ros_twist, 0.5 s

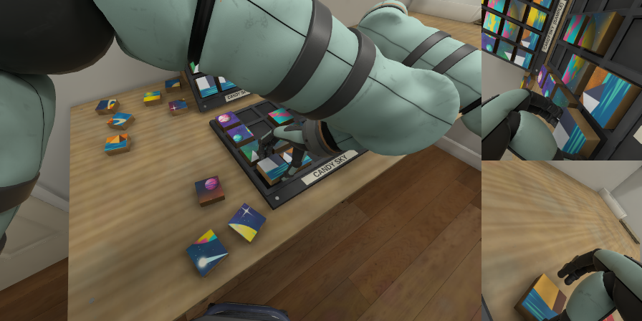R 754 -268 37, 0 0 -100, 81 -59 0, 61, tips 12 2 104, 18 76 106, 3 76 106. L 470 -39 45, -20 28 -94, -82 -57 1, 45, tips 13 -9 105, 18 -66 105, 4 -67 105. Base. Head 4 32. Camera 259 5 332, 61 6 -79, 7 -100 -3

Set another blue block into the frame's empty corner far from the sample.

right_twist: {linear: {x: -0.001, y: 0.000, z: -0.002}, angular: {x: 0.00, y: 0.00, z: 0.00}}
right_gripper: {position: 0.058}
right_thumb: {thumb_x: 0.000, thumb_y: 0.007, thumb_z: 0.000}
right_index: {index_x: 0.000, index_y: -0.004, index_z: 0.000}
right_middle: {middle_x: 0.000, middle_y: -0.006, middle_z: 0.000}
left_twist: {linear: {x: 0.000, y: 0.004, z: -0.001}, angular: {x: 0.00, y: 0.00, z: 0.00}}
left_gripper: {position: 0.030}
left_thumb: {thumb_x: 0.000, thumb_y: 0.000, thumb_z: 0.000}
left_index: {index_x: 0.000, index_y: 0.000, index_z: 0.000}
left_middle: {middle_x: 0.000, middle_y: 0.000, middle_z: 0.000}
cmd_vel: {linear: {x: 0.000, y: 0.000}, angular: {z: 0.000}}
head: {pan: 0.00, tilt: 0.00}
